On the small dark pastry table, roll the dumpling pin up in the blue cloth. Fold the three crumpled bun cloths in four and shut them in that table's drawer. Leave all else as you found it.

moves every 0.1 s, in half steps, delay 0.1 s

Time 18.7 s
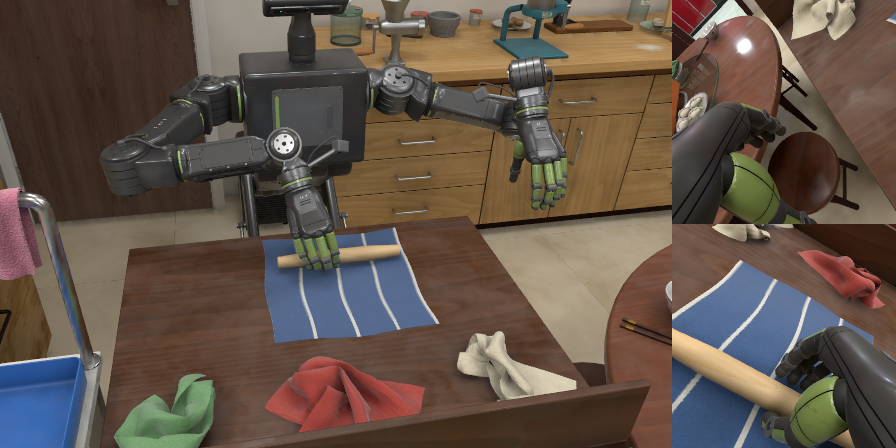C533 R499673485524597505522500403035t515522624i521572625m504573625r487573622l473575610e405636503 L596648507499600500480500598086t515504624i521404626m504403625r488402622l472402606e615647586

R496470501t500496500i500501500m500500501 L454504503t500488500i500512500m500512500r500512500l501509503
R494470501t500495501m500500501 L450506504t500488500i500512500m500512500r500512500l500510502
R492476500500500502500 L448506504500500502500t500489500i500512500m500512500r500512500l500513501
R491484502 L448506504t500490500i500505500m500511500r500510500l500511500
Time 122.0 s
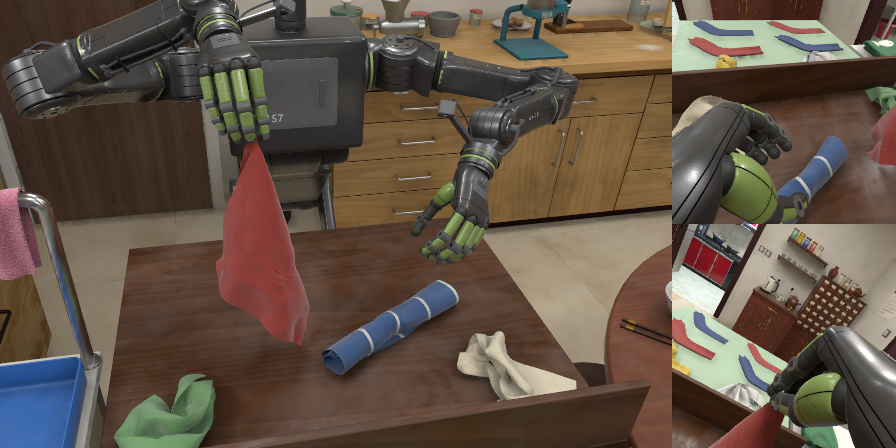C533 R476583427523586454517450415000t514542624i522549625m504549625r487547622l473549610e389585472 L537637447435575487480501598044t515483624i521424625m504424625r487423622l472421609e610611538

hold
hold
hold
hold
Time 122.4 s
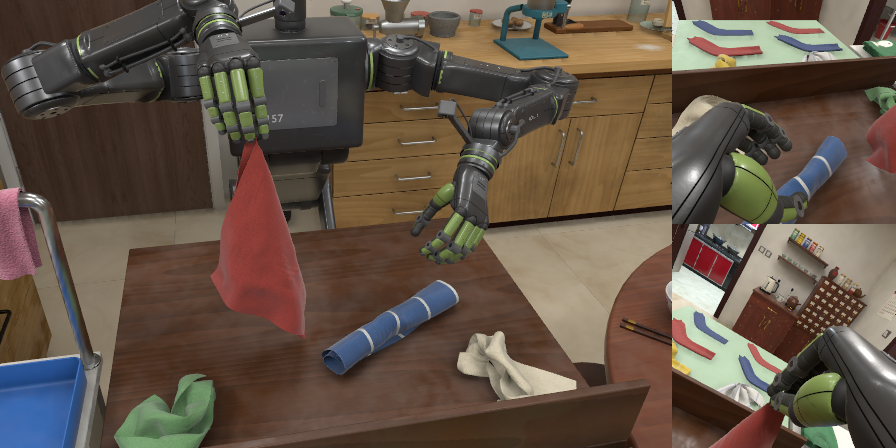C533 R475583427523586454517450415000t514542624i522549625m504549625r487547622l473549610e389585472 L537638447434574487480500598044t515483624i521424625m504424625r487423622l472421609e610612538

hold
hold
hold
hold
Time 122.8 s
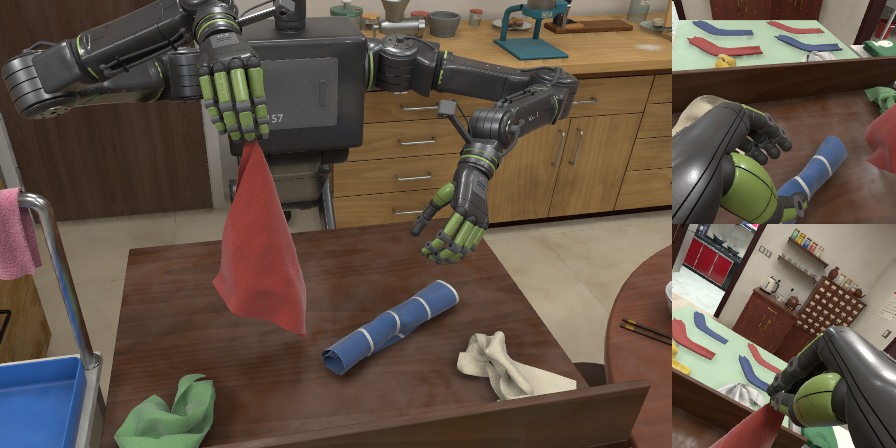C533 R475583427523586454517450415000t514542624i522549625m504549625r487547622l473549610e389585472 L537638447434574487480500598044t515483624i521424625m504424625r487423622l472421609e610612538

hold
hold
hold
hold
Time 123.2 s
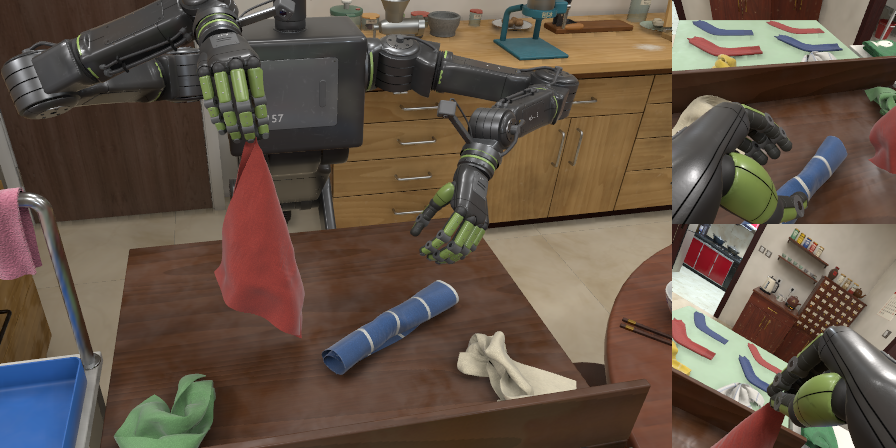C533 R475583427523586454517450415000t514542624i522549625m504549625r487547622l473549610e389585472 L537638447434574487480500598044t515483624i521424625m504424625r487423622l472421609e610612538

hold
hold
hold
hold
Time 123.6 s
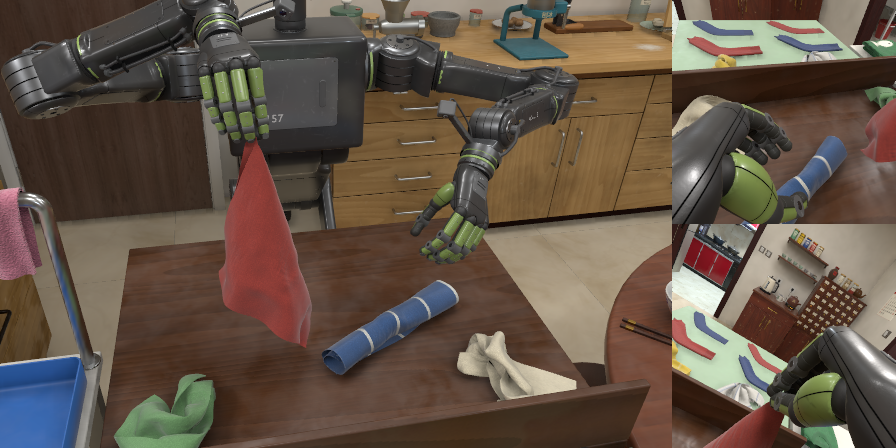C533 R475583427523586454517450415000t514542624i522549625m504549625r487547622l473549610e389585472 L537638447434574487480500598044t515483624i521424625m504424625r487423622l472421609e610612538

hold
hold
hold
hold
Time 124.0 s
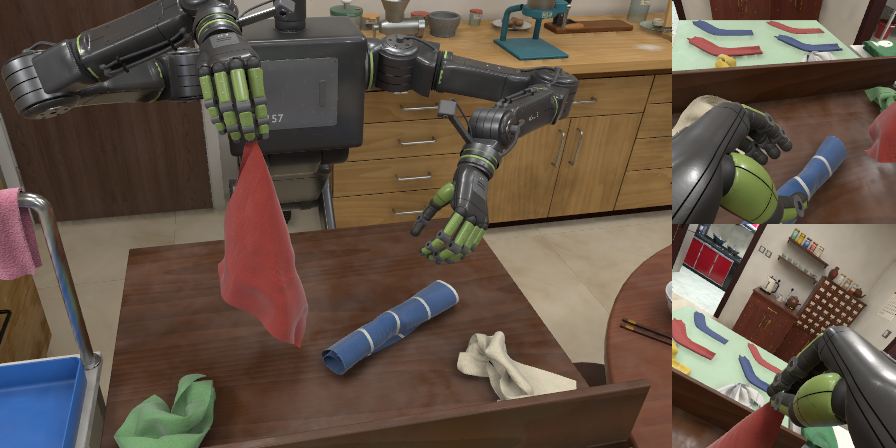C533 R475583427523586454517450415000t514542624i522549625m504549625r487547622l473549610e389585472 L537638447434574487480500598044t515483624i521424625m504424625r487423622l472421609e610612538

hold
hold
hold
hold
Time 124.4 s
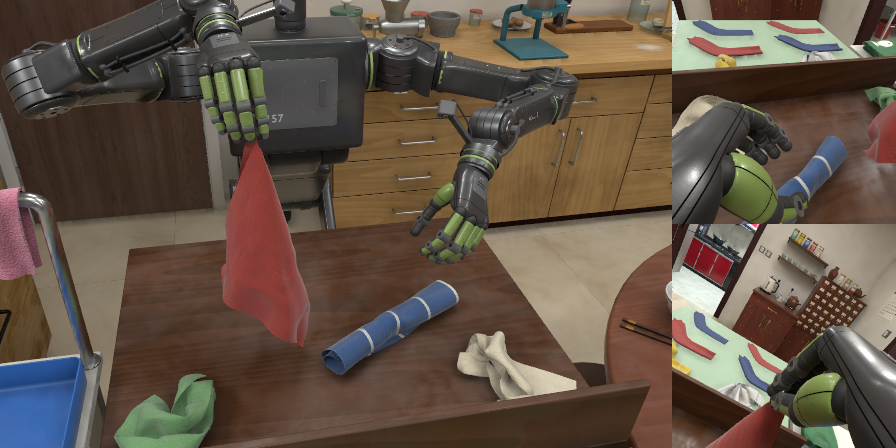C533 R475583427523586454517450415000t514542624i522549625m504549625r487547622l473549610e389585472 L537638447434574487480500598044t515483624i521424625m504424625r487423622l472421609e610612538

hold
hold
hold
hold
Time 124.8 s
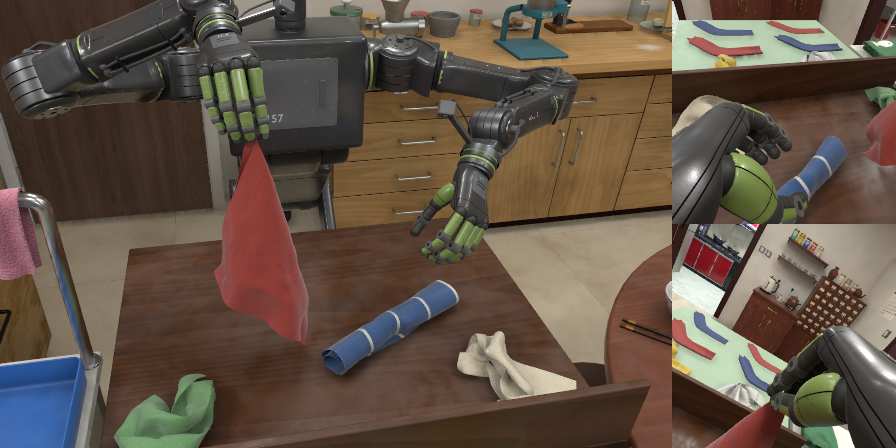C533 R475583427523586454517450415000t514542624i522549625m504549625r487547622l473549610e389585472 L537638447434574487480500598044t515483624i521424625m504424625r487423622l472421609e610612538

hold
hold
hold
hold
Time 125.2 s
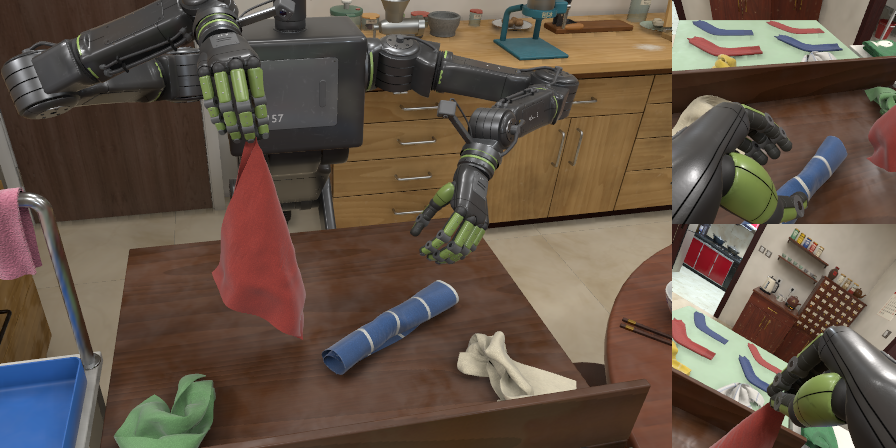C533 R475583427523586454517450415000t514542624i522549625m504549625r487547622l473549610e389585472 L537638447434574487480500598044t515483624i521424625m504424625r487423622l472421609e610612538

hold
hold
hold
hold
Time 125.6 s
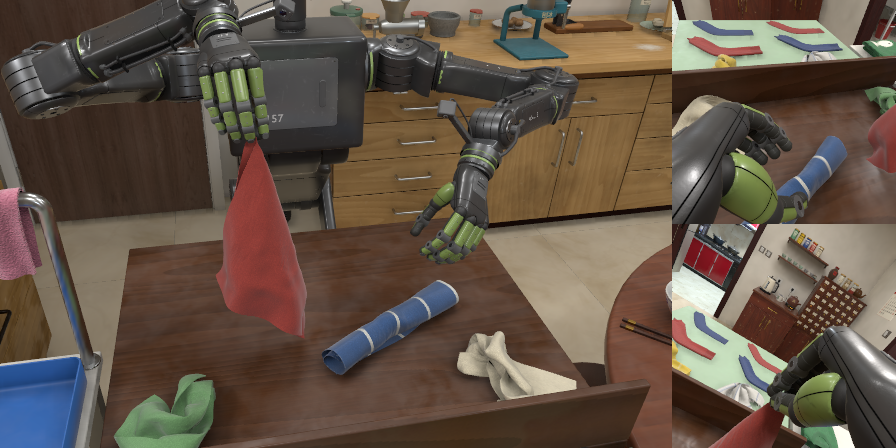C533 R475583427523586454517450415000t514542624i522549625m504549625r487547622l473549610e389585472 L537638447434574487480500598044t515483624i521424625m504424625r487423622l472421609e610612538

hold
hold
hold
hold
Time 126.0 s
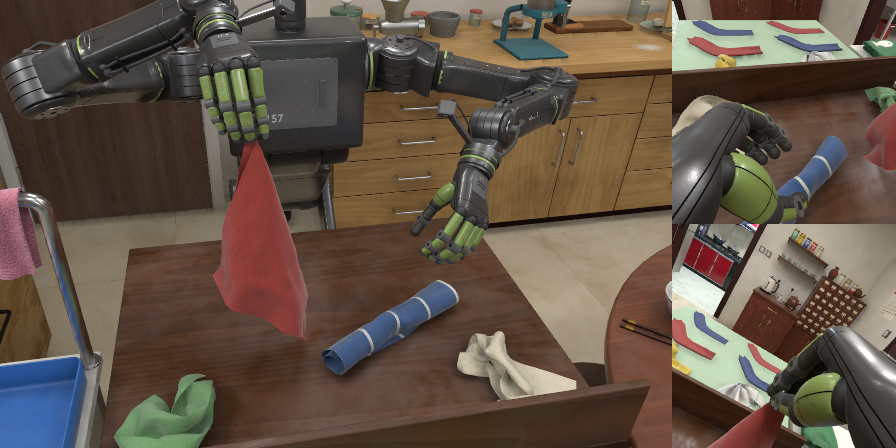C533 R475583427523586454517450415000t514542624i522549625m504549625r487547622l473549610e389585472 L537638447434574487480500598044t515483624i521424625m504424625r487423622l472421609e610612538

hold
hold
hold
hold
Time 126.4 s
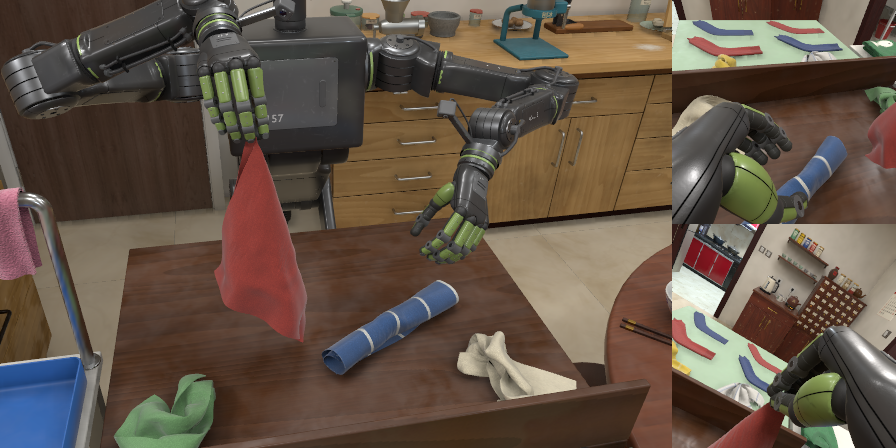C533 R475583427523586454517450415000t514542624i522549625m504549625r487547622l473549610e389585472 L537638447434574487480500598044t515483624i521424625m504424625r487423622l472421609e610612538

hold
hold
hold
hold
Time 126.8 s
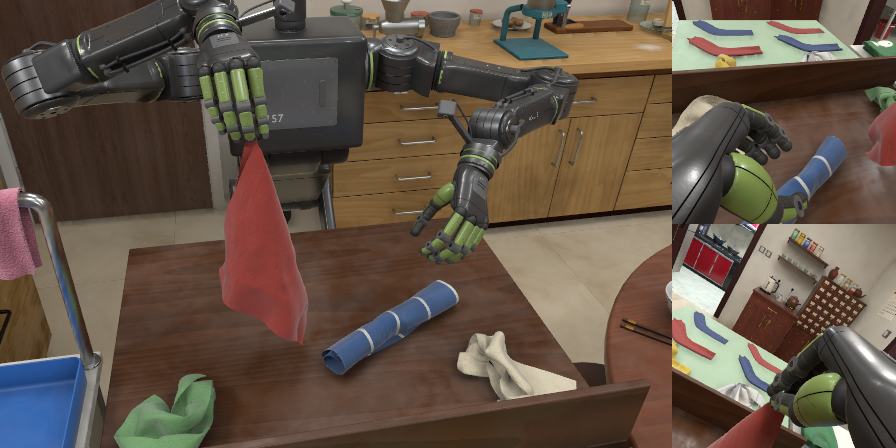C533 R475583427523586454517450415000t514542624i522549625m504549625r487547622l473549610e389585472 L537638447434574487480500598044t515483624i521424625m504424625r487423622l472421609e610612538

hold
hold
hold
hold
R498498502501504496500
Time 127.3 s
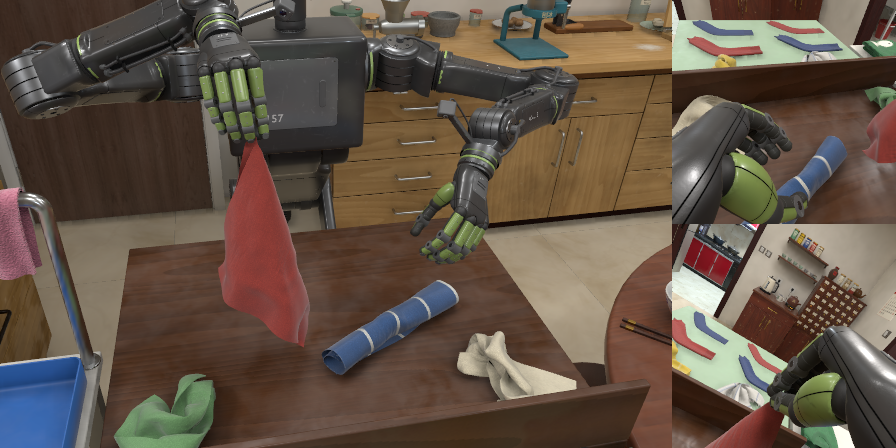C533 R475583427523586454517450415000t514542624i522549625m504549625r487547622l473549610e389585472 L537638447434574487480500598044t515483624i521424625m504424625r487423622l472421609e610612538

R500498502501508494500
R499498504500514490500
R499498504500518488500
R499498504501520484500
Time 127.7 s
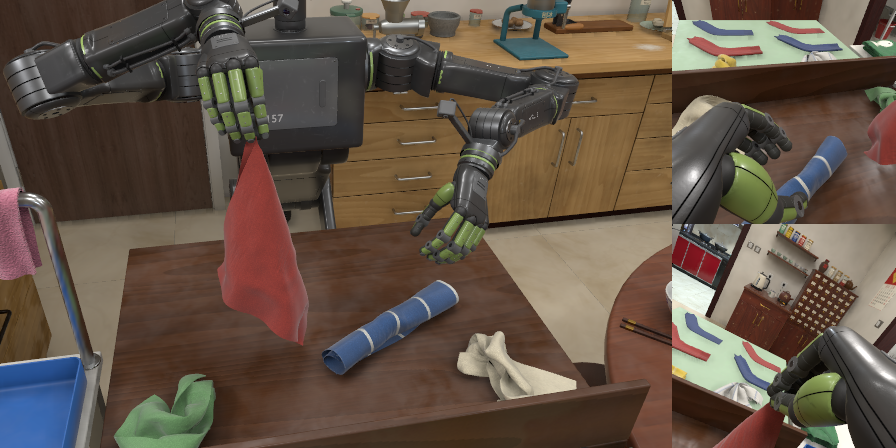C533 R476583428525584452508449414000t514542624i522549625m504549625r487547622l473549610e390585472 L537638447435574487480500598044t515483624i521424625m504424625r487423622l472421609e610612538

R499498504499522484500
R500500502500522482500
R502500502502522482500
R499500504502522482500
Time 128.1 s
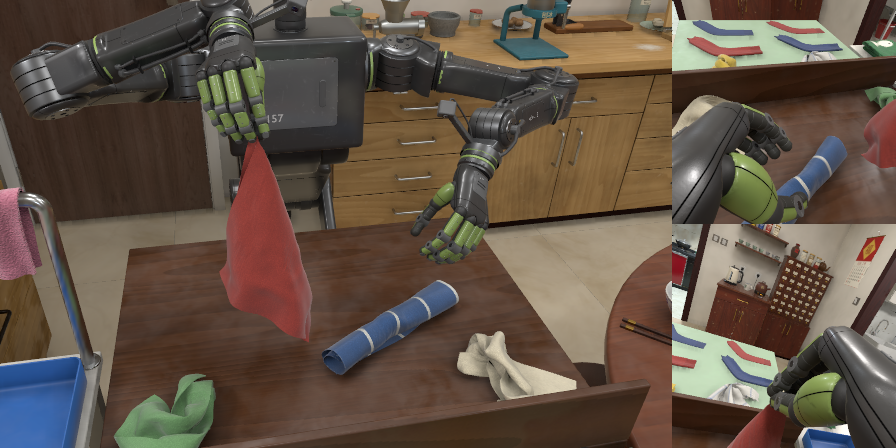C533 R476583428527581449488450414000t514542624i522549625m504549625r487547622l473549610e394584470 L537638447434574487480500598044t515483624i521424625m504424625r487423622l472421609e610612538

R499498504501524484500e519484496
R499498504501524484500e516472501
R499498504502522482500e516472503
R500500502502522482500e516472503
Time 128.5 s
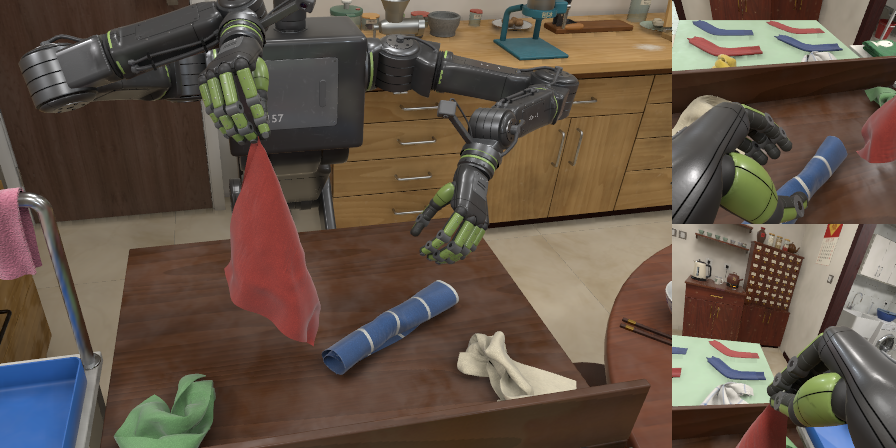C533 R476583428528578444467454418000t514543624i522549625m504549625r487547622l473549610e398581469 L537638447434574487480500598044t515483624i521424625m504424625r487423622l472421609e610611538

R500500502502522482500e517470505
R499498504501524484500e517468505
R499498504502522482500e519472506
R500498502502522480500e517474505
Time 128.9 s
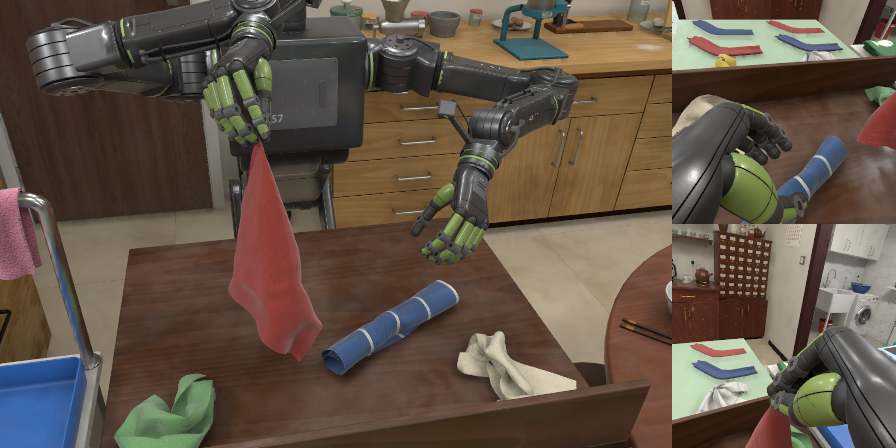C533 R477583428528575440448460425000t514543624i522549625m504548625r487547622l473549610e401575470 L537638447434574487480500598044t515483624i521424625m504424625r487423622l472421609e610612538

R498500502504520480500e515474507
R497498504504520480500e513474507
R497498504504520478500e513476509
R500498502504518478500e513476509
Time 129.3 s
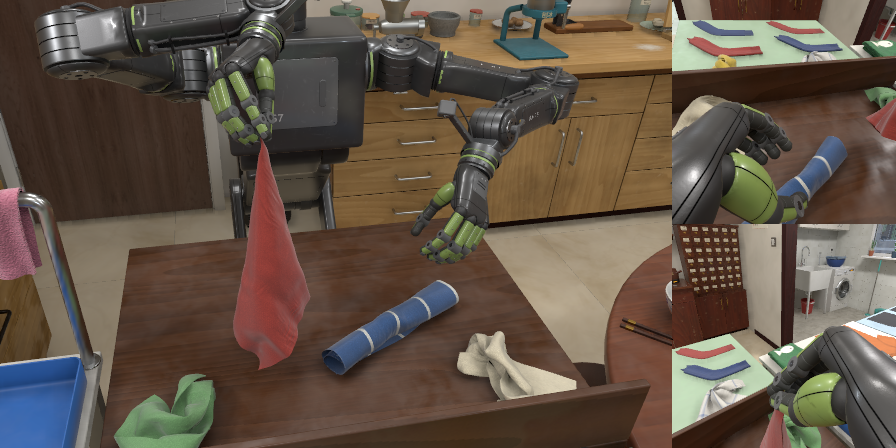C533 R477583428530572437431471433000t514543624i522550625m504548625r487547622l473549610e405569472 L537638447434574487480500598044t515483624i521424625m504424625r487423622l472421609e610611538

R500498502504518478500e513478509
R497498504504520478500e512476511
R497500504506520481500e512476511
R500498502506518481500e512476511
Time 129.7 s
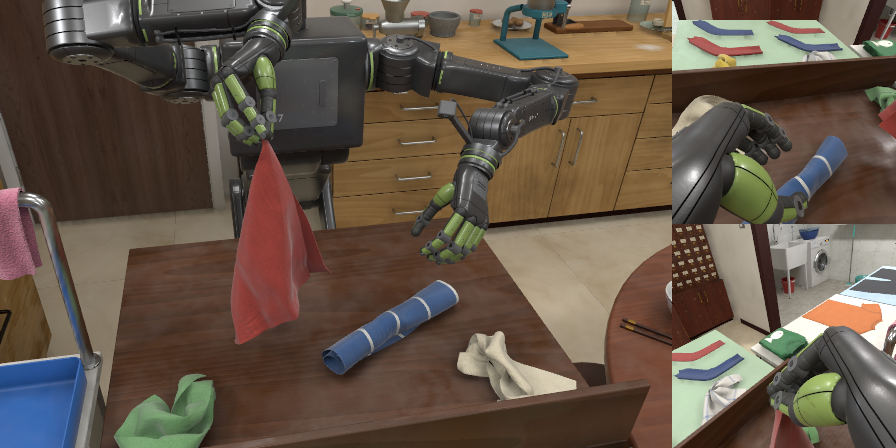C533 R477583428532569435419485443000t515543624i522550626m504549625r487547622l473549610e407564474 L537638447434574487480500598044t515483624i521424625m504424625r487423622l472421609e610612538

R500498502504518478500e512478511
R497500504504520478500e512478513
R497498504504520478500e512478513
R499498504504520478500e512478513
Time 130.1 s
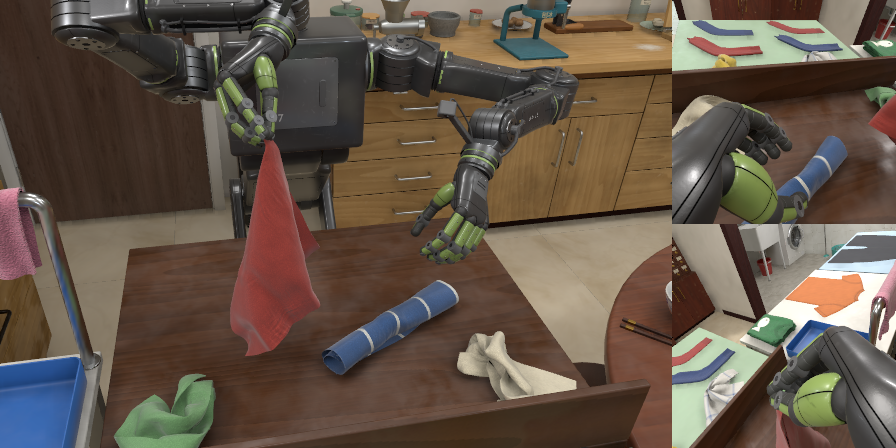C533 R477584428533566433410500455000t515543624i522550626m504548625r487547622l473549610e410559476 L537638447434574487480500598044t515483624i521424625m504424625r487423622l472421609e610612538

R500498502504518480500e511478515
R498498502504516480500e509478516
R497498504504516482500e507480516
R497498504503512486500e508484512
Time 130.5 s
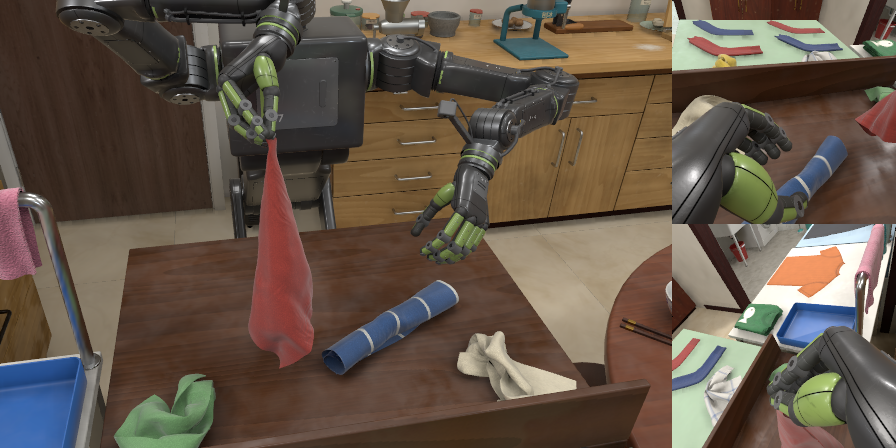C533 R478583428534563430406515468000t515544624i522550626m504548625r487547622l473549610e412555479 L537638447434574487480500598044t515483624i521424625m504424625r487423622l472421609e610612538

R498498502502508490500
R498498502e503494505
hold
R498498502500500500500
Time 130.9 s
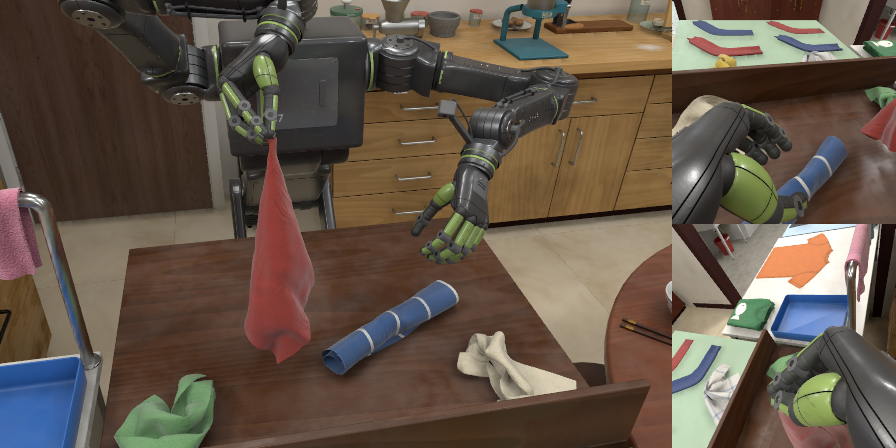C533 R478583428534562429406520473000t515544624i522550626m504548625r487547622l473549610e413552481 L537638447434574487480500598044t515483624i521424625m504424625r487423622l472421609e610612538

hold
hold
hold
hold
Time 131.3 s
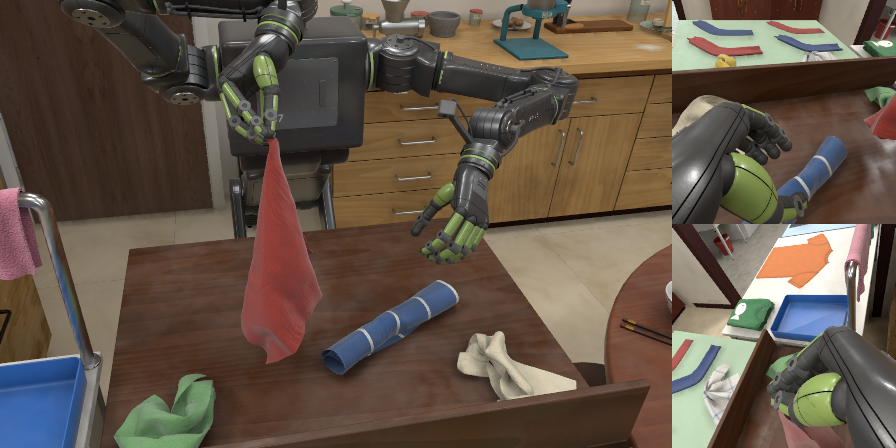C533 R478583428534562429406520473000t515544624i522550626m504549625r487547622l473549610e413552481 L537638447434574487480500598044t515483624i521424625m504424625r487423622l472421609e610612538

R495498503
hold
R496498501
hold
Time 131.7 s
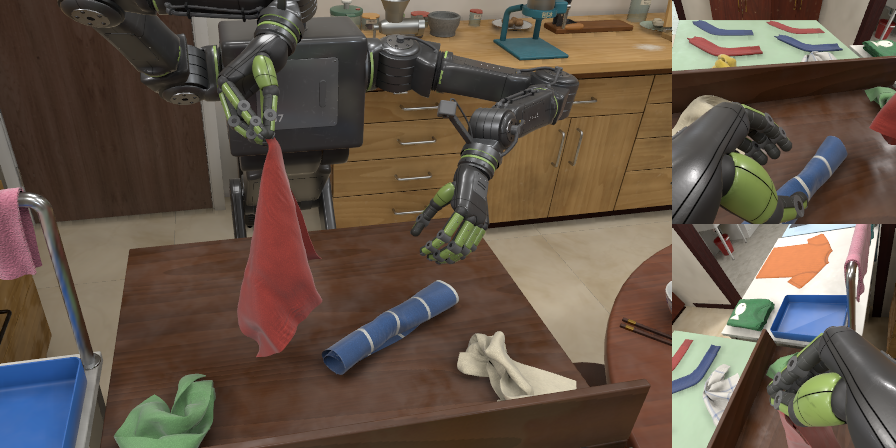C533 R478583428534562429406520473000t515544624i522550626m504549625r487547622l473549610e413552481 L537638447434574487480500598044t515483624i521424625m504424625r487423622l472421609e610612538

hold
hold
hold
hold
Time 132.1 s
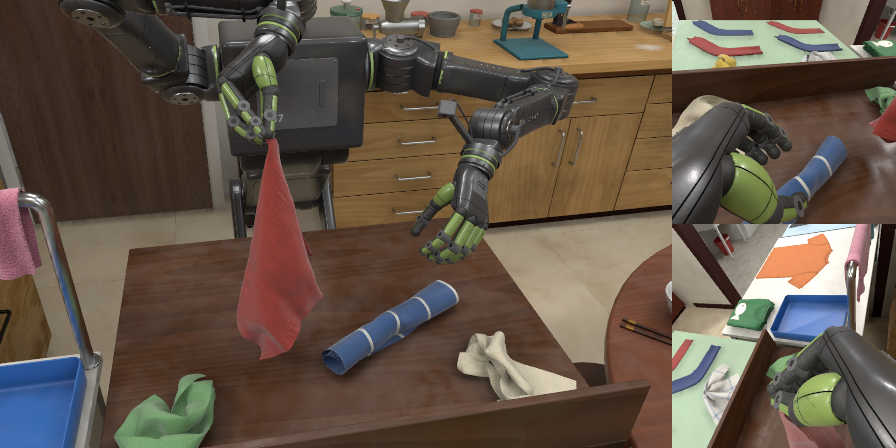C533 R478583428534562429406520473000t515544624i522550626m504549625r487547622l473549610e413552481 L537638447434574487480500598044t515483624i521424625m504424625r487423622l472421609e610612538

hold
hold
hold
hold
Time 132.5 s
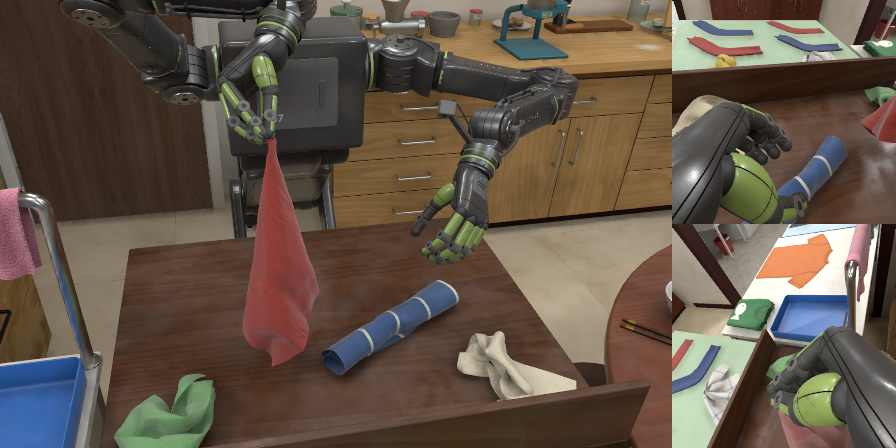C533 R478583428534562429406520473000t515544624i522550626m504549625r487547622l473549610e413552481 L537638447434574487480500598044t515483624i521424625m504424625r487423622l472421609e610612538

hold
hold
hold
hold
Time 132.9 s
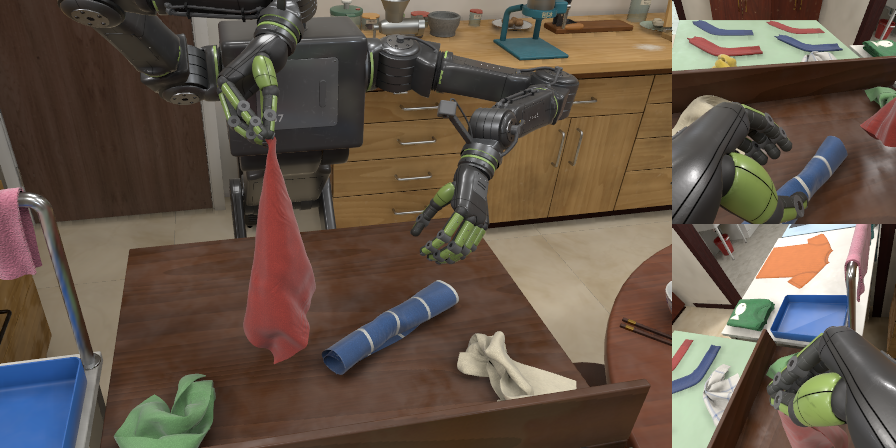C533 R478583428534562429406520473000t515544624i522550626m504549625r487547622l473549610e413552481 L537638447434574487480500598044t515483624i521424625m504424625r487423622l472421609e610612538

hold
hold
hold
hold
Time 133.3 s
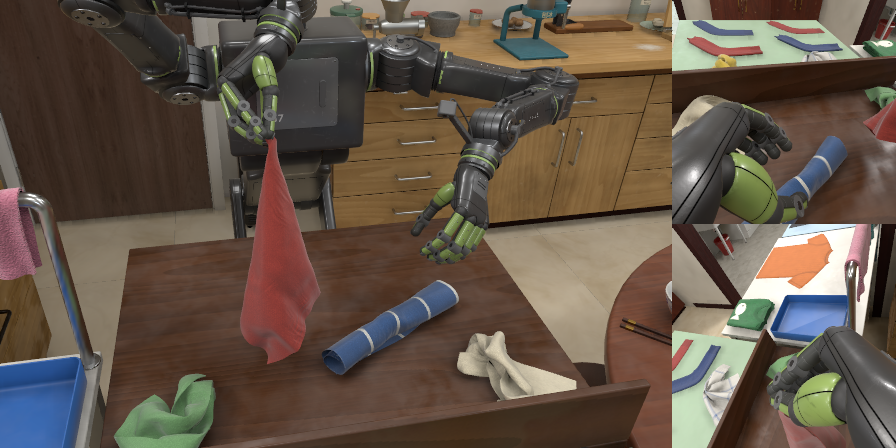C533 R478583428534562429406520473000t515544624i522550626m504549625r487547622l473549610e413552481 L537638447434574487480500598044t515483624i521424625m504424625r487423622l472421609e610612538

hold
hold
hold
hold
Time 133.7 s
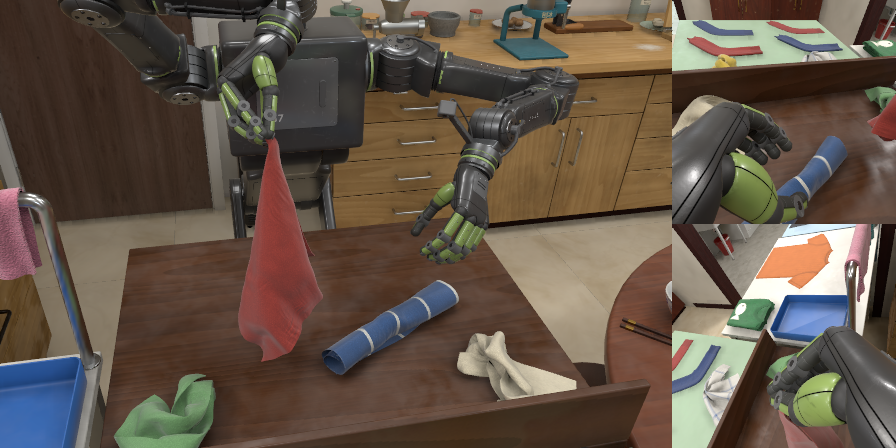C533 R478583428534562429406520473000t515544624i522550626m504549625r487547622l473549610e413552481 L537638447434574487480500598044t515483624i521424625m504424625r487423622l472421609e610612538

hold
hold
hold
hold
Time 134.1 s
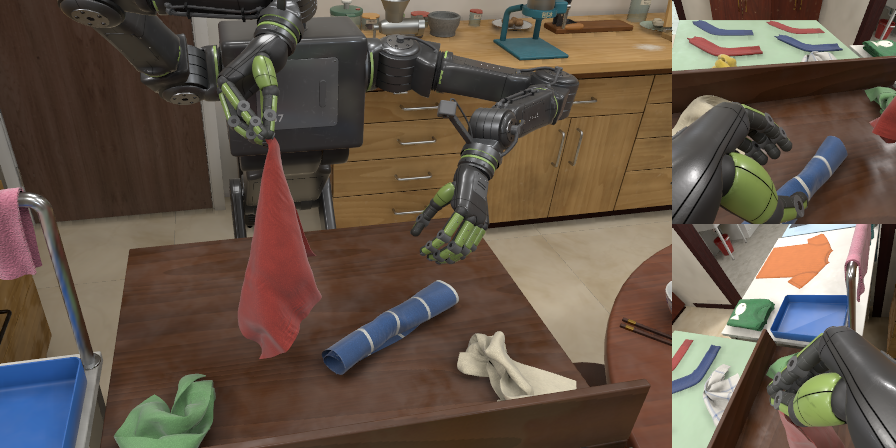C533 R478583428534562429406520473000t515544624i522550626m504549625r487547622l473549610e413552481 L537638447434574487480500598044t515483624i521424625m504424625r487423622l472421609e610612538

hold
hold
hold
hold
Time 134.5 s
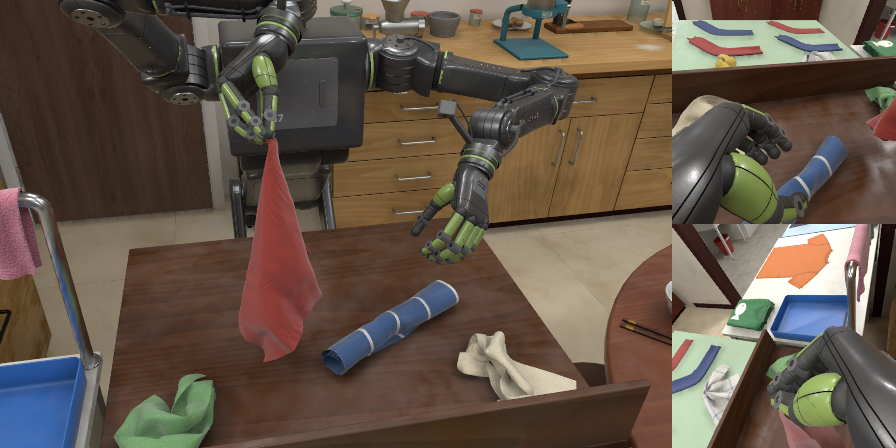C533 R478583428534562429406520473000t515544624i522550626m504549625r487547622l473549610e413552481 L537638447434574487480500598044t515483624i521424625m504424625r487423622l472421609e610612538

hold
hold
hold
hold
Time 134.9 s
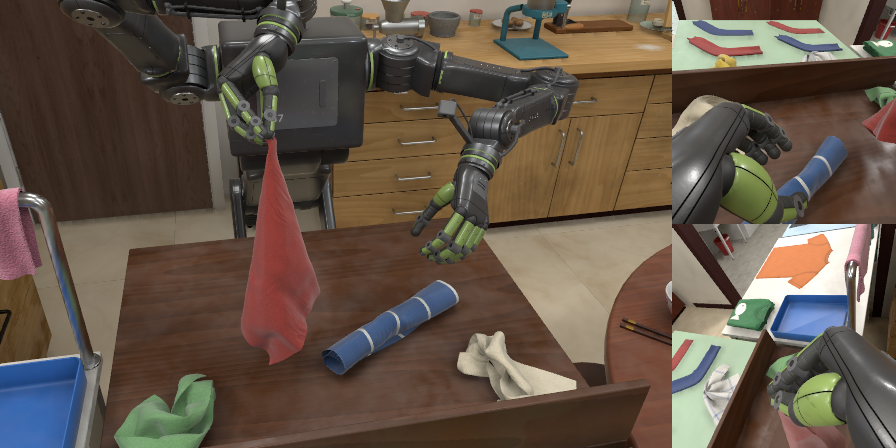C533 R478583428534562429406520473000t515544624i522550626m504549625r487547622l473549610e413552481 L537638447434574487480500598044t515483624i521424625m504424625r487423622l472421609e610612538

hold
hold
hold
hold
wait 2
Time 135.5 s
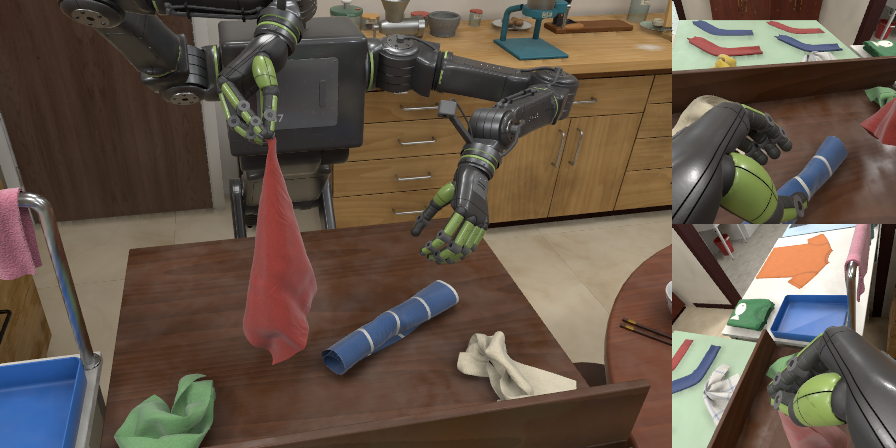C533 R478583428534562429406520473000t515544624i522550626m504549625r487547622l473549610e413552481 L537638447434574487480500598044t515483624i521424625m504424625r487423622l472421609e610612538

hold
hold
hold
hold
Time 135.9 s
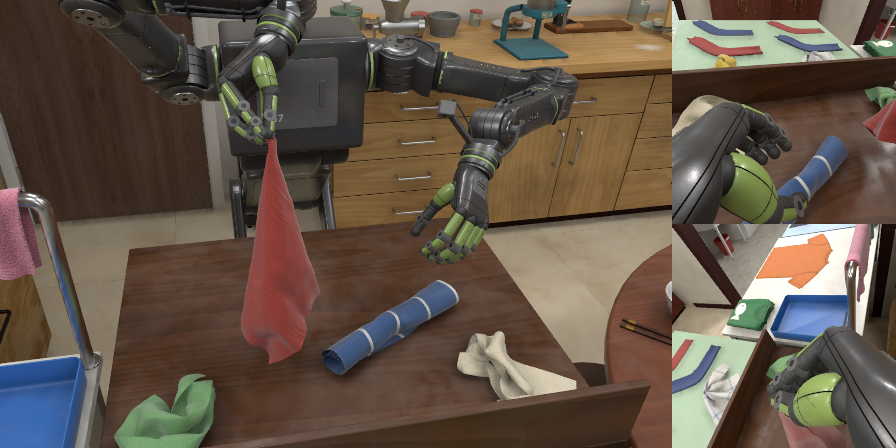C533 R478583428534562429406520473000t515544624i522550626m504549625r487547622l473549610e413552481 L537638447434574487480500598044t515483624i521424625m504424625r487423622l472421609e610612538

hold
hold
hold
hold
